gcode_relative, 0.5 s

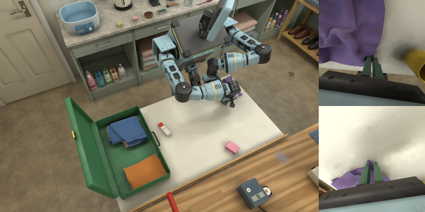R 471 20 15, -18 7 -98, -18 -98 -4, 11. L 299 8 13, 4 3 -100, -16 -99 -4, 6. Base. Camera 1108 -740 1240, -54 23 -81, 43 90 -3

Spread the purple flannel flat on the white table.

T1 G91 G1 X1.5 Y5.2 Z0.6 A1.0 B0.1 C0.0 S5.6
T2 G91 G1 X0.9 Y5.8 Z0.2 A0.5 B-0.2 C0.0 S0.0
